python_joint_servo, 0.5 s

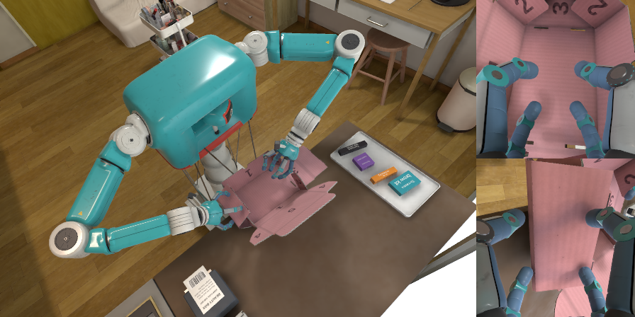R joints 45 75 -55 131 98 -45 11, 338 -162 843, 1 69 -72, 73 49 48, 80, tips 0 -47 123, 46 0 124, 0 47 123, -46 0 123. L joints 79 60 -91 126 92 -19 114, 350 40 852, -1 -79 -62, -73 -41 54, 52, tips 0 33 123, 32 0 123, 0 -32 123, -31 0 123. Torso joints 363. Base. Camera 741 -309 1739, -49 28 -82, 66 74 -14
right.servo_j([0.788, 1.312, -0.962, 2.289, 1.708, -0.780, 0.191])
right.gripper.move(0.080)
right.move_thumb(0.000, -0.047, 0.123)
right.move_index(0.046, 0.000, 0.124)
right.move_middle(0.000, 0.047, 0.123)
right.move_ring(-0.046, 0.000, 0.123)
left.servo_j([1.371, 1.041, -1.592, 2.195, 1.607, -0.333, 1.998])
left.gripper.move(0.052)
left.move_thumb(0.000, 0.033, 0.123)
left.move_index(0.032, 0.000, 0.123)
left.move_middle(0.000, -0.032, 0.123)
left.move_ring(-0.031, 0.000, 0.123)
torso.move(0.363)
base.move(0.000, 0.000, 0.000)

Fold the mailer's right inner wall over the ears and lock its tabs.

right.gripper.move(0.081)
left.servo_j([1.355, 1.043, -1.596, 2.188, 1.612, -0.329, 1.974])
left.gripper.move(0.035)
left.move_thumb(0.000, 0.024, 0.123)
left.move_index(0.023, 0.000, 0.123)
left.move_middle(0.000, -0.023, 0.123)
left.move_ring(-0.023, 0.000, 0.123)
